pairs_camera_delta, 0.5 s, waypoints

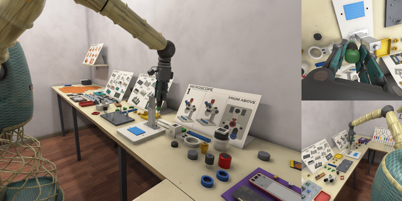R 50 -24 827, -10 93 34, -21 -36 91, 31. Base. Camera 393, 2 -97 -25

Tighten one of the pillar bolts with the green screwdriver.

position x=-1 y=+4 z=+2 rotation rx=-7.6 ry=+63.4 rz=+22.9 grip=-13 | base forward=+0 left=+0 turn_left=+0.0
